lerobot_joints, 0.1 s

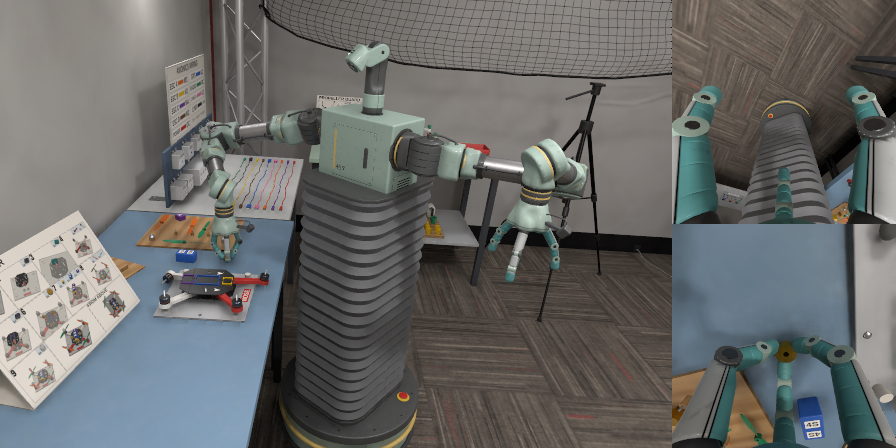R joints 63 65 -94 123 -138 84 -136, 346 -304 21, -1 5 -100, 99 -10 -2, 18, tips 0 -15 146, 16 9 146, -15 9 146. L joints 93 110 -71 113 -138 143 -43, 204 579 304, 0 0 -100, 99 15 0, 142, tips 0 82 147, 71 -41 147, -71 -41 147. Torso joints 412. Base. Camera 1244 874 810, -71 -57 -41, -65 76 6
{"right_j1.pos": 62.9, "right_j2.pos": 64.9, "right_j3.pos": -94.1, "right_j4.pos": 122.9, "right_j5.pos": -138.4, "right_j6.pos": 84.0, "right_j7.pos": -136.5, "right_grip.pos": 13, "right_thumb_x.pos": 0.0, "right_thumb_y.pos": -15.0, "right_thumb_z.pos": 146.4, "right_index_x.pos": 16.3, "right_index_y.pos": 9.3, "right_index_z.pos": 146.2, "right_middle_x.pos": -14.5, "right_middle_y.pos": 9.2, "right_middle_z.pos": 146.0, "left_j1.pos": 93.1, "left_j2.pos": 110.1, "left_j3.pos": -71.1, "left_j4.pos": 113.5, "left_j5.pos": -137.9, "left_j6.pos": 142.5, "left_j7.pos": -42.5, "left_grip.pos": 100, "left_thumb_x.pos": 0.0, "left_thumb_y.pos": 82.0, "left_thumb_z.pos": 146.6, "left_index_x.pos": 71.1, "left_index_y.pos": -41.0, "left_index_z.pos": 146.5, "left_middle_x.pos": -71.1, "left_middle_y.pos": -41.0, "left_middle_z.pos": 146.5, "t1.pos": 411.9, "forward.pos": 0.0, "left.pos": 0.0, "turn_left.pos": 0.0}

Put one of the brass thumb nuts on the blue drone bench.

{"right_j1.pos": 62.9, "right_j2.pos": 64.9, "right_j3.pos": -94.1, "right_j4.pos": 122.9, "right_j5.pos": -138.4, "right_j6.pos": 83.9, "right_j7.pos": -136.5, "right_grip.pos": 3, "right_thumb_x.pos": 0.0, "right_thumb_y.pos": -16.0, "right_thumb_z.pos": 146.4, "right_index_x.pos": 15.3, "right_index_y.pos": 9.3, "right_index_z.pos": 146.2, "right_middle_x.pos": -13.5, "right_middle_y.pos": 9.2, "right_middle_z.pos": 146.0, "left_j1.pos": 93.1, "left_j2.pos": 110.1, "left_j3.pos": -71.1, "left_j4.pos": 113.5, "left_j5.pos": -137.9, "left_j6.pos": 142.5, "left_j7.pos": -42.5, "left_grip.pos": 100, "left_thumb_x.pos": 0.0, "left_thumb_y.pos": 82.0, "left_thumb_z.pos": 146.6, "left_index_x.pos": 71.1, "left_index_y.pos": -41.1, "left_index_z.pos": 146.5, "left_middle_x.pos": -71.1, "left_middle_y.pos": -41.0, "left_middle_z.pos": 146.5, "t1.pos": 411.8, "forward.pos": 0.0, "left.pos": 0.0, "turn_left.pos": 0.0}
